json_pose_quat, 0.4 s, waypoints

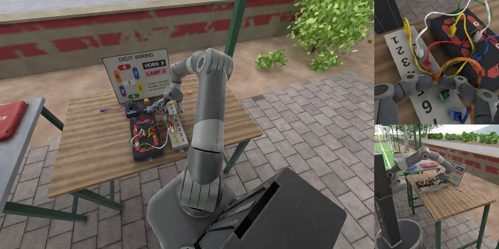R 497 -180 880, -38 60 -70, 82 57 3, 7, tips 0 -18 157, 30 125 156, 0 12 159, -30 126 155. Base. Head -41 53. Camera -4 108 1558, 46 -39 -80, -65 -76 0
{"arm": {"position": [0.497, -0.180, 0.880], "rotation": [0.334, -0.423, -0.820, -0.193], "gripper": 0.007, "thumb": [0.000, -0.018, 0.157], "index": [0.030, 0.125, 0.156], "middle": [0.000, 0.012, 0.159], "ring": [-0.030, 0.126, 0.155]}, "base": [0.000, 0.000, 0.000], "head": [-0.707, 0.923]}

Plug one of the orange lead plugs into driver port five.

{"arm": {"position": [0.495, -0.177, 0.862], "rotation": [0.335, -0.422, -0.821, -0.192], "gripper": 0.000, "thumb": [0.000, 0.005, 0.141], "index": [0.030, 0.126, 0.155], "middle": [0.000, -0.022, 0.132], "ring": [-0.030, 0.126, 0.156]}}
